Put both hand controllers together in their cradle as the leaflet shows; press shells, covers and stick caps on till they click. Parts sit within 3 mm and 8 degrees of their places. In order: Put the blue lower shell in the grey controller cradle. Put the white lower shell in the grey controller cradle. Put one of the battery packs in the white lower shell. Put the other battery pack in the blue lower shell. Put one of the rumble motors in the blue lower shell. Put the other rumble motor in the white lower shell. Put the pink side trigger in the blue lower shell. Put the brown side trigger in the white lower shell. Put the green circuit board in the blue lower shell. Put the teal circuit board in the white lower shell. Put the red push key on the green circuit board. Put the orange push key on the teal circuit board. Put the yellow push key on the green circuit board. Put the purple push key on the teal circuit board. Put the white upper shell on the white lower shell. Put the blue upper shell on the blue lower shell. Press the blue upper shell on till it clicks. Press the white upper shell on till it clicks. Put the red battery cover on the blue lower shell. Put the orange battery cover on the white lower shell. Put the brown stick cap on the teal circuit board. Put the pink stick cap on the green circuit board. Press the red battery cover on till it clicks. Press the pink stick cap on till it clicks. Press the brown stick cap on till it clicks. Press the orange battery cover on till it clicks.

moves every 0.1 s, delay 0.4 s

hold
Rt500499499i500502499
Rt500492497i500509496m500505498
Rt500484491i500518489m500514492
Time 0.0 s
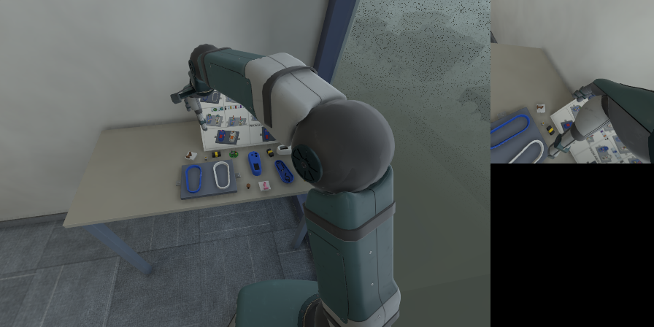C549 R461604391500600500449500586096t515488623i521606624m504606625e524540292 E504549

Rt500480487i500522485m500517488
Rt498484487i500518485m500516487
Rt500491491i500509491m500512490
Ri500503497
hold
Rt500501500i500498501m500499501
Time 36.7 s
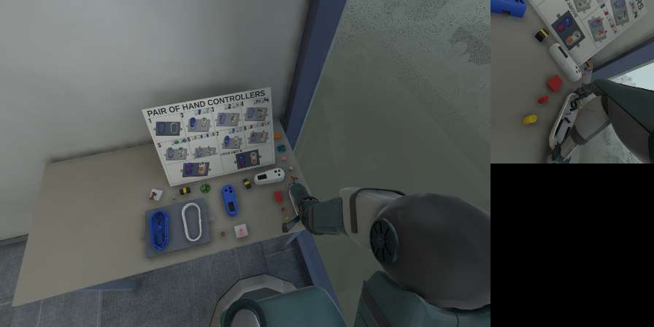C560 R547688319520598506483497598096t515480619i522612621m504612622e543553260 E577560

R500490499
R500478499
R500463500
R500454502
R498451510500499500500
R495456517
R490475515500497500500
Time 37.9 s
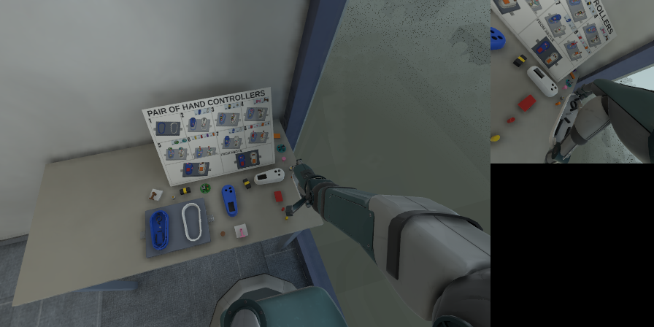C560 R545662324519598506481497598096t515480619i521611621m504611623e541539242 E577560

hold
hold
hold
B494500500
B485500501
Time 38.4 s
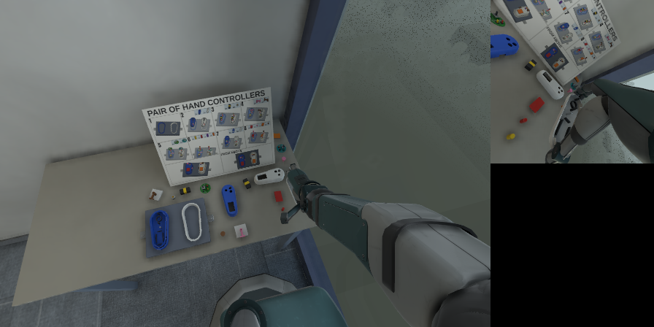C560 R541663320519598507478497597096t515481619i521612621m504612623e539538240 E577560

B473500502
B463500503
Rt498506502m500495501 B454500503
B446500503
B440500504
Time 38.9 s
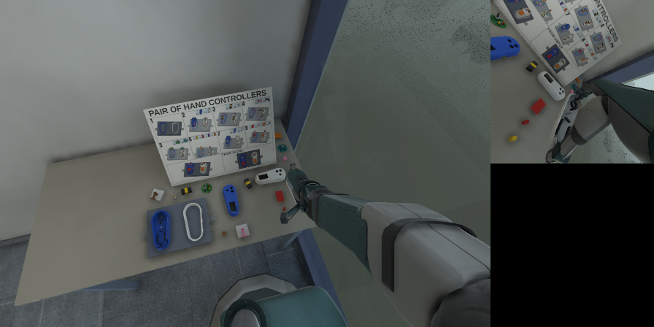C560 R540663320519598507478498597096t515482619i521612621m504612623e539538240 E577560

B436500504
B434500504
B432500504
B434500505
B438500504
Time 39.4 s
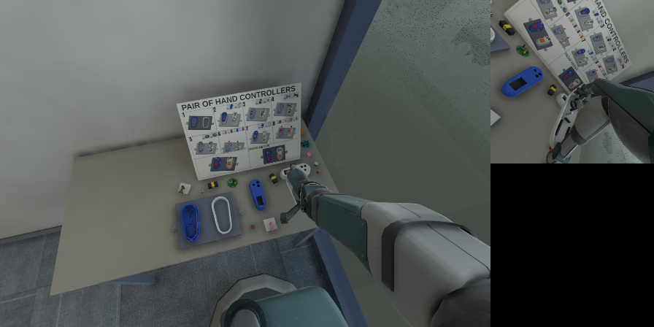C560 R540663320519598507478498597096t514481619i521612621m504612623e539538240 E577560

B444500504
B450500503
Rt501507502m501496501 B458500503
B468500502
B479500502
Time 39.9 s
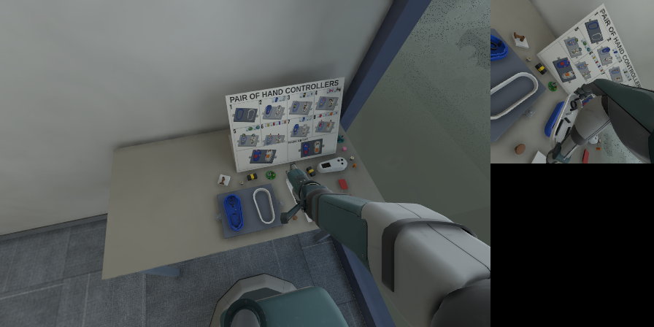C560 R541663320519598507478498597096t514481619i521612621m504612623e540538240 E577560

B489500501
hold
hold
R501505500 B500500500
R501511500
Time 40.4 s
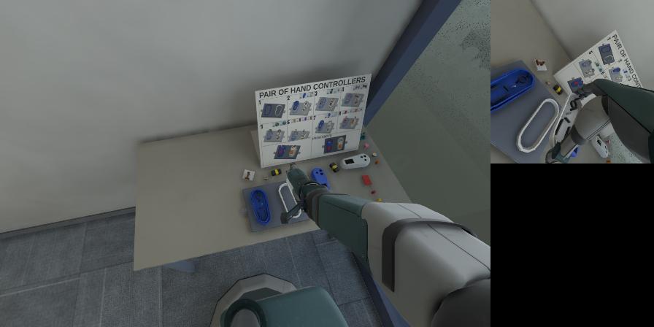C560 R541663320519598507478498597096t515481619i521612621m504612623e540538240 E577560

R500522500
R500530500
R500529500
R500522500
R500512499t498507502
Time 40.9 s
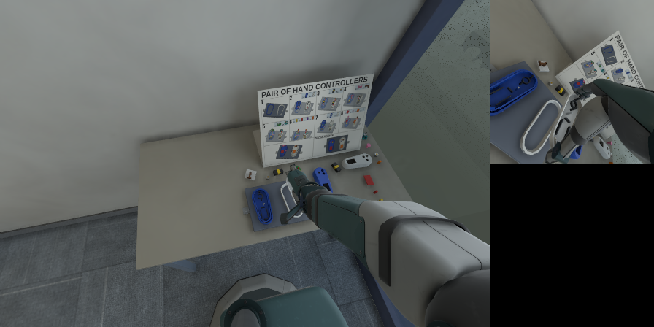C560 R541666320519598507478498597096t515481619i521612621m504612623e540539242 E577560

hold
hold
R500499500
R500500500
R500505500501501500500
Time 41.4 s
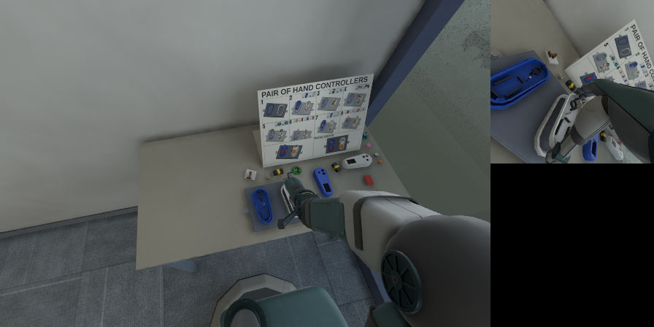C560 R541678320519598507478498597096t515481619i521612621m504612623e540546252 E577560

R499509500501501501500
R500509500
R500507500t500507502i500491503m500496500
R500505500
R500503500
R500502500
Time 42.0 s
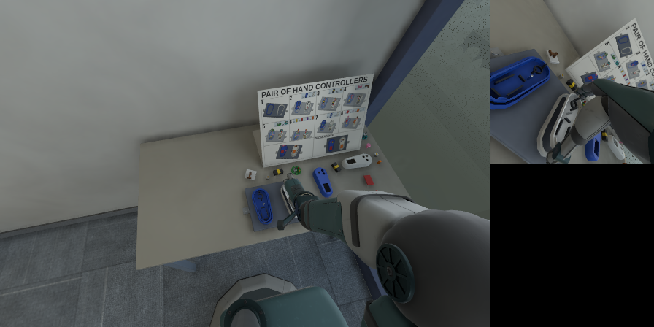C560 R541680320519598507478497598096t514481619i521612621m504612623e540548254 E577560

hold
hold
Rt501505502i499493503m500497501
Rt500502500i500498501m500499500
Rt500499499i500501499m500501499
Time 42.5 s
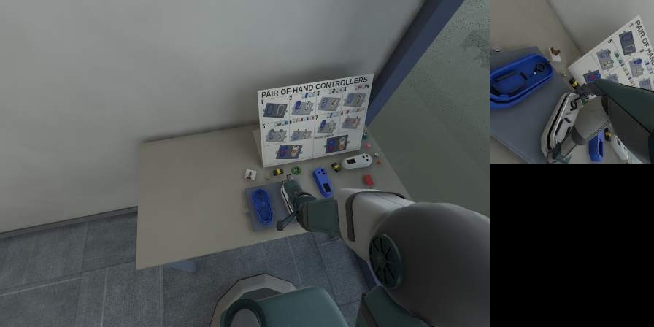C560 R541683320519598507479497598096t514481619i522612621m504612622e540549256 E577560

Rt499497498i500503498m500503498
Rt501496498i500503497m500504497
Rt499497498m500503498
Rt500498499i500502499
Rt500500501i500502499
Rt501501501
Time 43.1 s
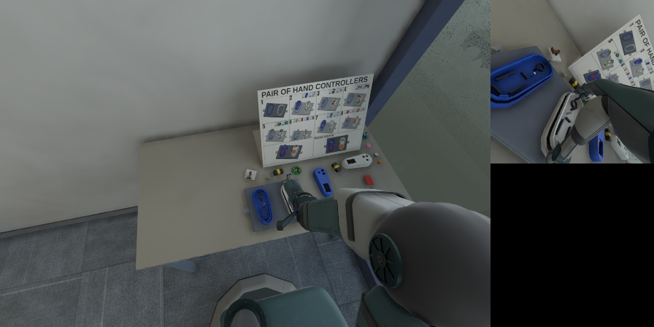C560 R541683320519598507479497598096t514479618i522614620m504614621e540549256 E577560

Ri499500500
hold
R500497500
R500486500
R500476500
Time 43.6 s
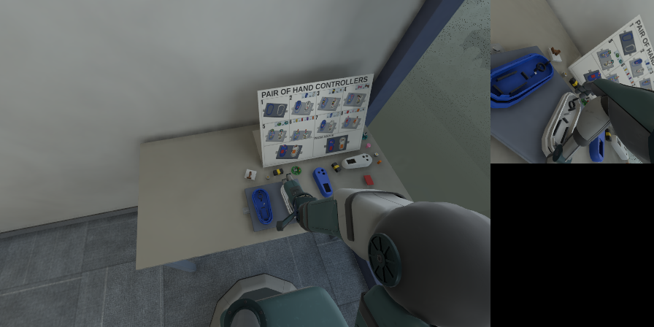C560 R541683320519598507479497598096t514476617i522617618m504617619e540550256 E577560

R500482499
R500493499
hold
hold
R500500500i500499500
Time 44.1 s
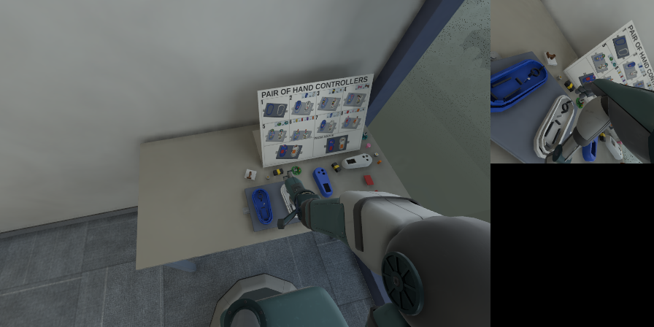C560 R541676320519598508479496598096t515477617i521617618m504617619e540546252 E577560

Rt500501501i499498501m500493501
Rt500504503i497495503m500467500
Rt500508505i495492505m501442482
Rt500509505i495491505m502441463
Rm502464459
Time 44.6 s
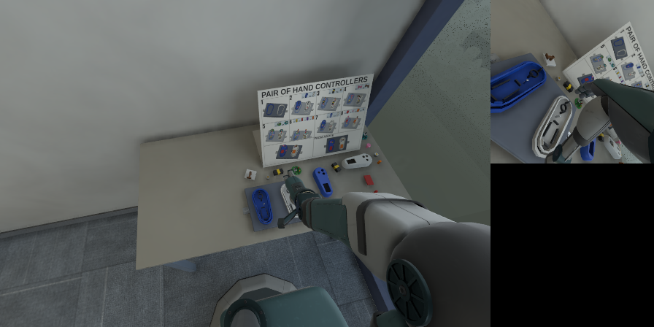C560 R541676320519598508479497598096t515477617i521616618m504616619e540545250 E577560

Rm501486474
hold
Rm500499496
R501499500t500506502i500490502
R503492501t500512502i500483502
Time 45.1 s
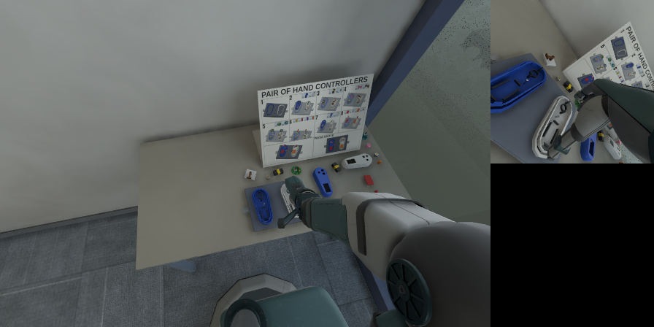C560 R541676320519598508479497598073t515487623i515606624m506544578e540545250 E577560

R507484505500501500500t500511501i500485501
R519485514500504500500t500511500i500489500
R532489524500507500500t500509500i500489500
R541494529500508500500t500510500i500495500
R544496530500508499500t500511500i500496500
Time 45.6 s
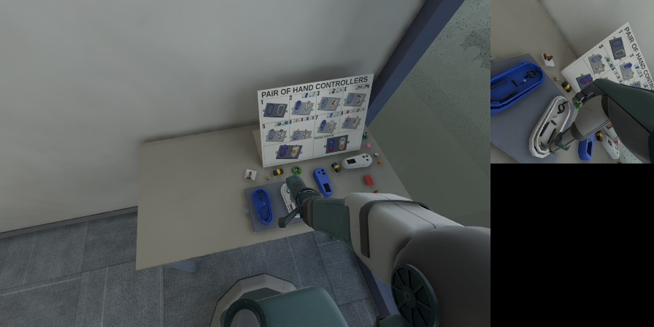C560 R542673320519598507479497598057t515496625i515592626m506543574e540544249 E577560

R542498529501504497500t500501500i500499500
R539499527502500494500t500501500i500494500m500500499
R535500524503495490500t500502500i500498500m500500501
R532501522504491487500i500499500m500500501
R530503521504490485500t500503500
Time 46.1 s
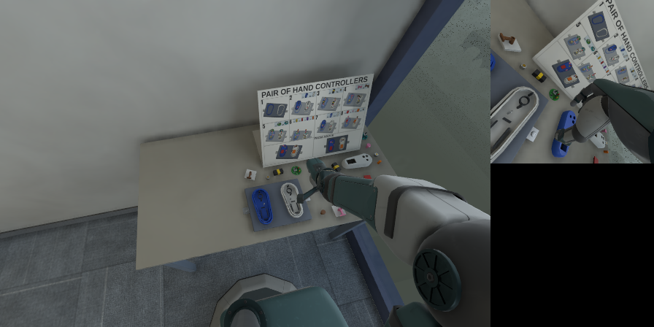C560 R560669334520598505491497600036t515511625i515581626m506543574e546546251 E577560

R530505520503490485500t500501500i500498500
R529508520503491485500t500505499i500494499m500500498
R526511518503491486500t500502500i500501500m500500499
R518517513502491486500t500501500
R510522507502492488500i500503500m500500501
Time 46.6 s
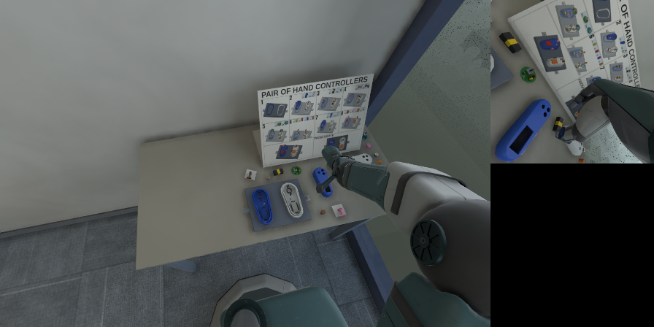C560 R578670347539591514478495597033t515513625i515578626m506543575e553553258 E577560

R504522502502494491500
R501518500501496494500
R499509499500498497500
R499503499500499499500
hold
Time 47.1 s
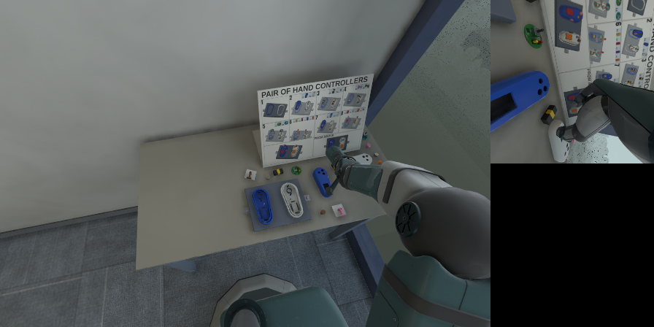C560 R589679355558578525461499592031t515515625i515578625m506543574e558565266 E577560

hold
R500506500t500501500i500499500
R500512499t500506500i500495500m500500498
R501512499t500501500i499500500m500501500
R501507500t500505499i500496499m500500499
R500504500t500499500i500501500m500500501
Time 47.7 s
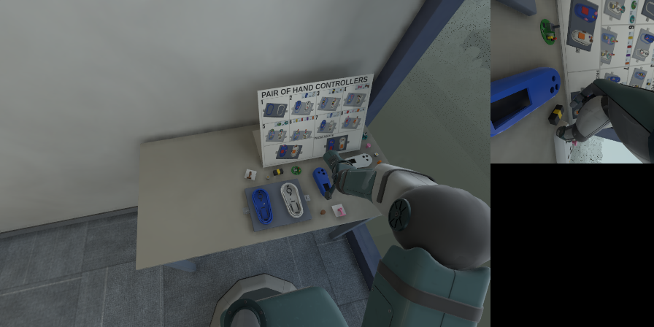C560 R589681355559576527459500591031t515515625i515578625m506543574e558566268 E577560

Rt500499500
hold
R500500500t500505500i500495500
Rt500505500i500495500
Rt500505500i500495500
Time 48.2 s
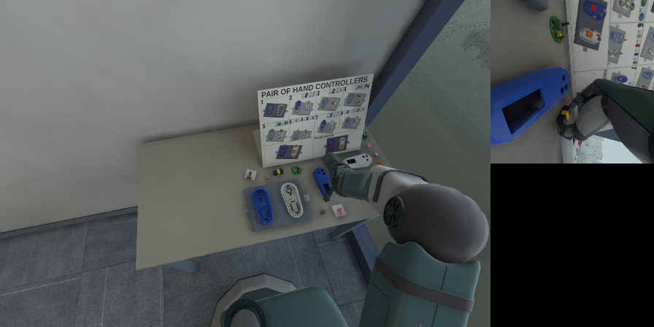C560 R589686355559576527459500591025t515520624i515575625m506544574e559570270 E577560

Rt500499500i500500501
Rt500503499i500496499m500500499
Rt500504499m500500497
Rt500506499i500494499
Rm500500497
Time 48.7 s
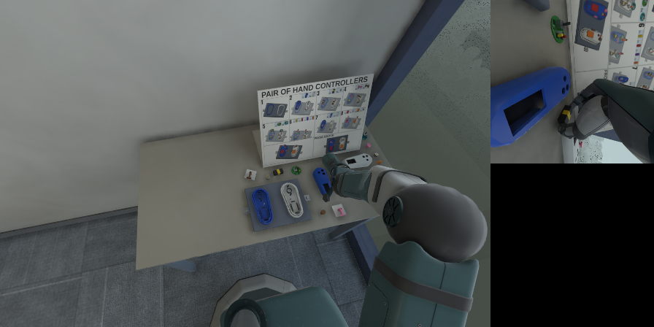C560 R589686355559576527459500591021t515522625i515573625m506544574e559570270 E577560

Rm500500497
Ri501495499m500500497
Rm500500497
R500498499
R500490499
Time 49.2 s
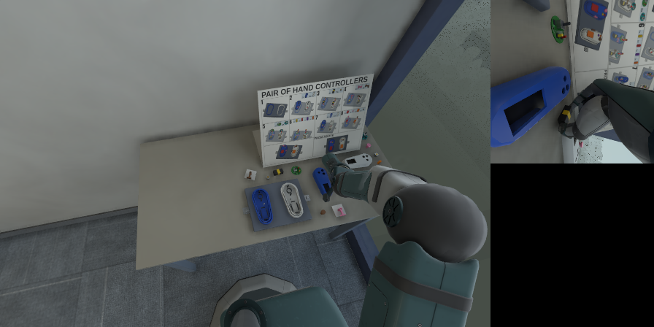C560 R589686355559576527459500591020t515522624i515572625m506544570e559570270 E577560

R500480500
R500467500499501501500
R502459497497502503500
R507461484496504503500
R513470470496506503500
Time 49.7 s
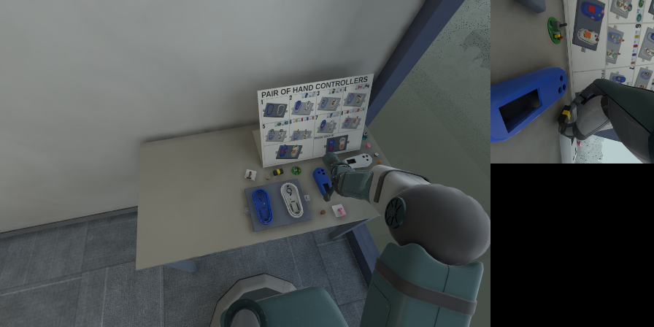C560 R589684355559576527459500591020t515522624i515571625m506544567e559569269 E577560

R516487463497507503500
R517501462497507503500
R515507468497506503500
R511506477498505502500
R507503487
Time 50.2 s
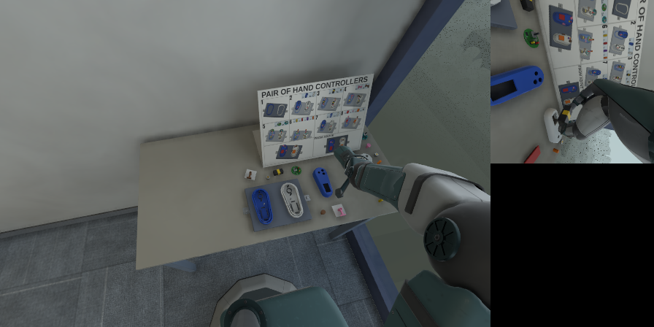C560 R592666346557580519465503593020t515522624i515571625m506544567e557554258 E577560

R503501496
hold
hold
hold
hold
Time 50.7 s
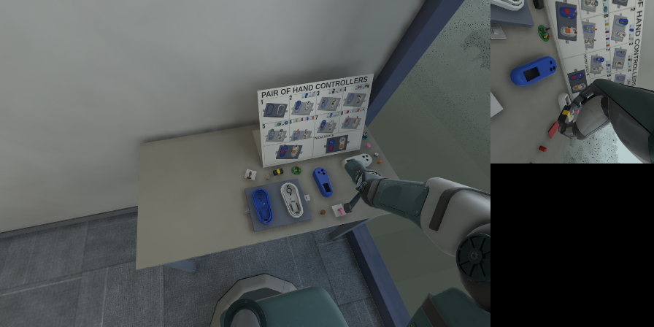C560 R597668333555582512472505596020t515522624i515571625m506544567e560550253 E577560

hold
R501500500
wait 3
B497500500
B488500500
B474500500
R498499499 B461500500
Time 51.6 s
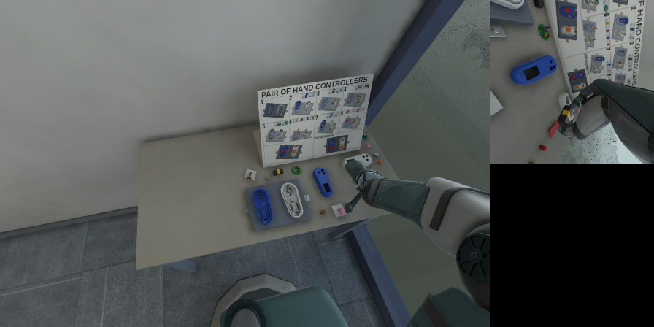C560 R598669333556582512472505596020t515522624i515571625m506544567e560550253 E577560

B451500500
B444500500
B439500500
B437500500
B439500500
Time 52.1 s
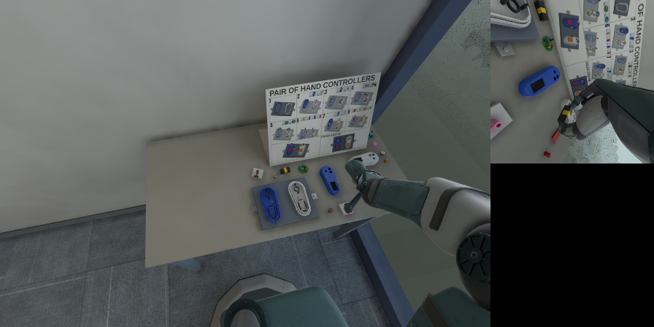C560 R598669333555582512472505596020t515522624i515571625m506544567e560550253 E577560

B444500500
B453500500
Rt501506499 B463500500
B475500500
B488500500
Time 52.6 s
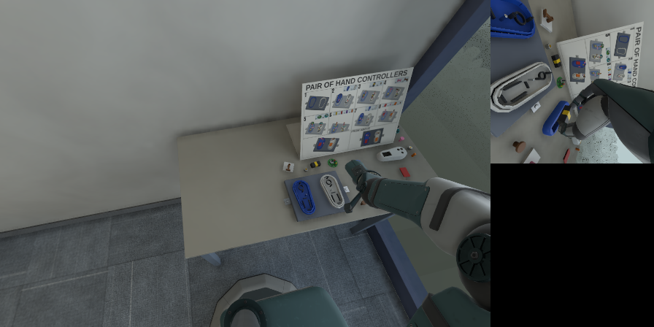C560 R598669333556582512472505596020t515522624i515571625m506544567e560550253 E577560

hold
hold
hold
hold
hold
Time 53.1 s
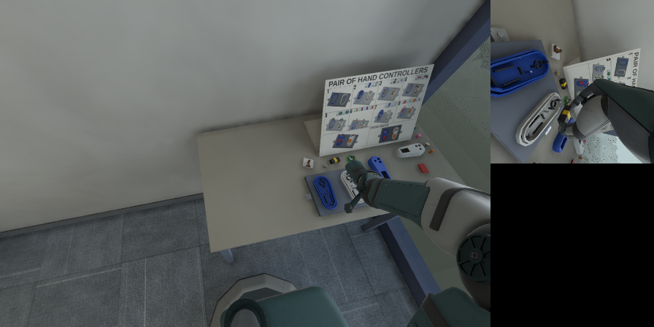C560 R598668333556582512472505596020t515522624i515572625m506544567e561550253 E577560

hold
R503497493500501501500
R506495486499503501500
R508504484498503502500
R507515485498503502500
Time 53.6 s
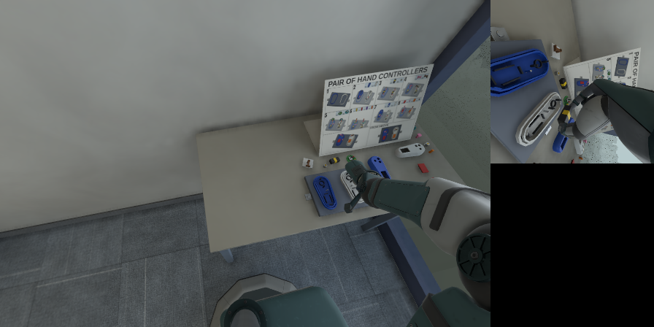C560 R598669333555582512472505596020t515522624i515572625m506544567e560550253 E577560

R505521491498502501500
R502519497499501501500
R501511500
R500503500
hold
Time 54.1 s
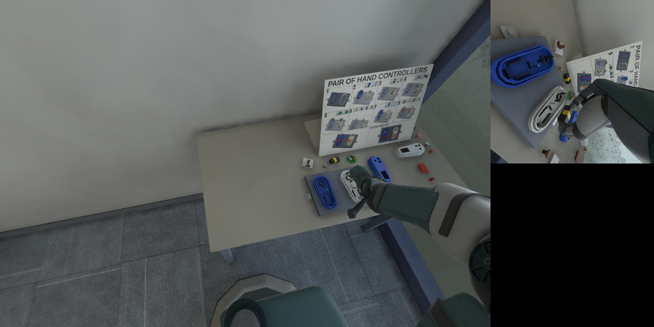C560 R601672326554584507477507597020t515522624i515572625m506544567e562551252 E577560

hold
R499505498
R498509497
R499508498500499499500
R500504500
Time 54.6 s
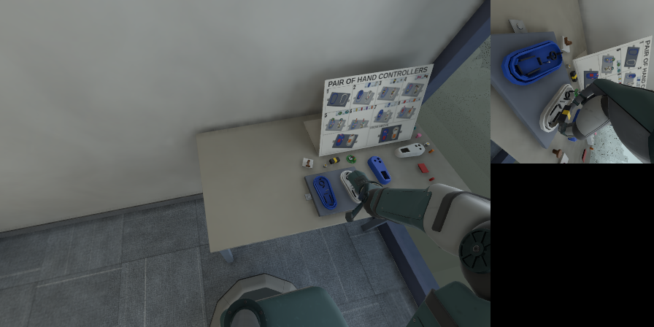C560 R601676326553584506478507597020t515522624i515572625m506544567e563553254 E577560

R500503500500500500500
R500502500
R500501501
R501501502
R501501502
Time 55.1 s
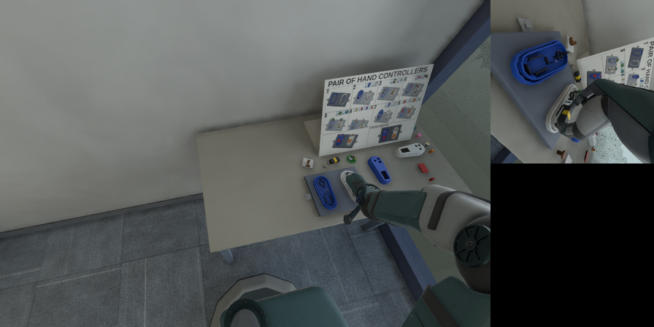C560 R601679326554584507477507597020t515522624i515572625m506544567e564554255 E577560

R501500502
R501500501t500505500i500497500
R501501500
R500502500m500500501
R500502500
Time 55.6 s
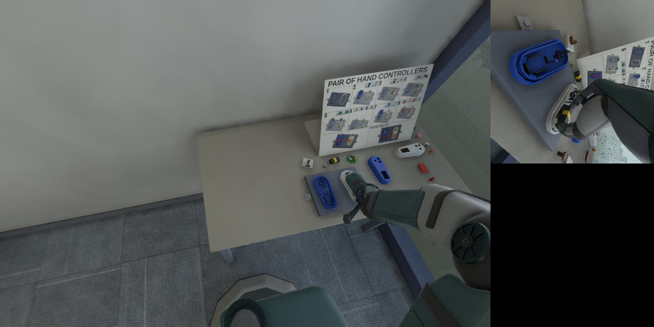C560 R601680326554584506477507597020t515522624i515571625m506544567e564555256 E577560

R500502499
R499502499
R499502499i501495499
hold
Rm500500499
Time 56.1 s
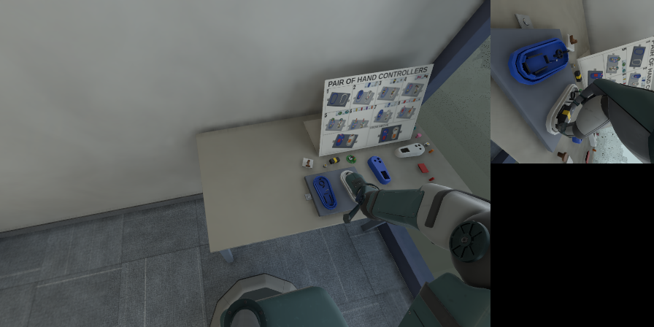C560 R601680327554584506477507597021t515522625i515572626m506544568e564555256 E577560

hold
Rt500504499i501497500
Rt500501500i500499500m500500501
Rt500499500i500501500m500500501
Rt500497500i500503500
Rt500496500i500503500
hold
Ri500503500
hold
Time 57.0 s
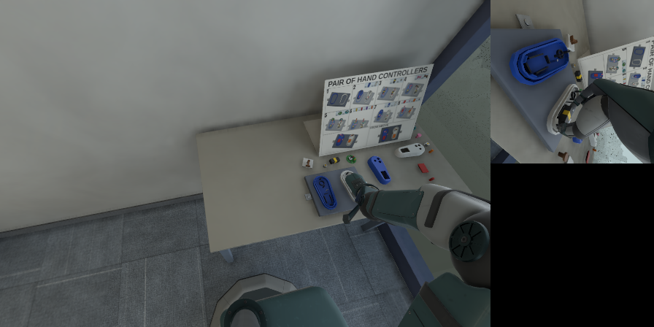C560 R601681326554584507477507597021t515522625i514572625m506543568e564555257 E577560

Ri501503500
Ri501504500
hold
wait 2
R500491500
R500483498
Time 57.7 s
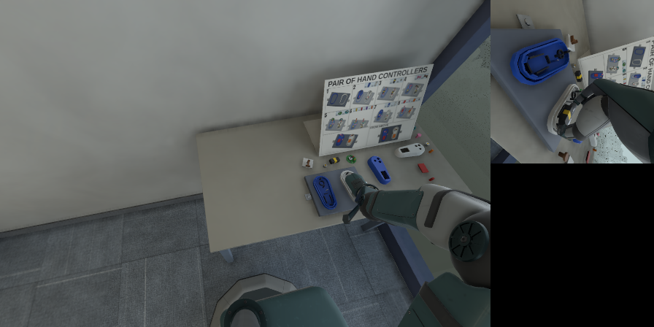C560 R601681326554584507477507597026t515518625i514574625m506544568e564556257 E577560

R501488486500501500500i500499501m500500501
R503498475500503500500i500498501m500500503
R503503481i500497500m500500505
R502503493t500501500
R501506499m500500503
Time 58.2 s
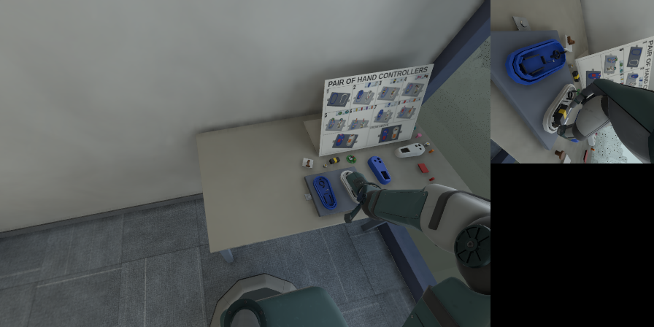C560 R601677326554584506477507597028t515518625i515577625m506544568e563553254 E577560

R500508500
R500507499
R501505499i501501500
R501498499
R501491499i502501501
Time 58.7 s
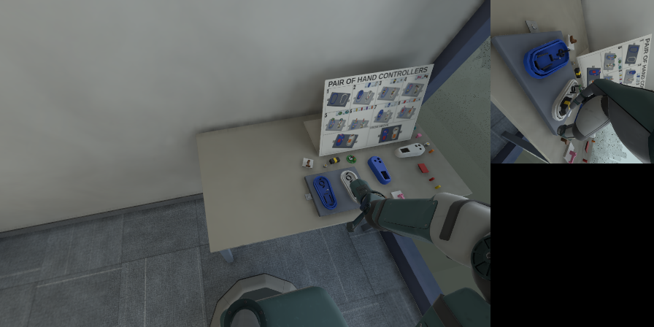C560 R602678319554584505480507598026t515518625i514574625m506543573e564552252 E577560

R501487500
R501487499
R501492500i499500500
hold
hold
